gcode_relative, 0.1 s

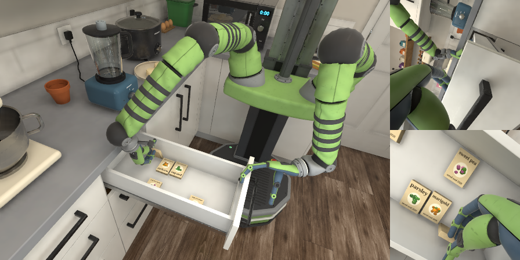R 535 -439 94, -90 0 -43, 43 0 -90, 31, tips 15 17 147, 23 62 143, 6 63 143. L 573 0 101, 64 -37 -68, 2 89 -46, 118, tips 15 28 141, 23 -110 144, 6 -111 144. Camera 1079 -101 747, -72 -22 -65, -36 93 8

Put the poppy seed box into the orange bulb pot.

T1 G91 G1 X-0.8 Y-0.1 Z-8.1 A-0.1 B-0.9 C0.0 S34.8
T1 M100 (index) 0.3 1.1 0.9
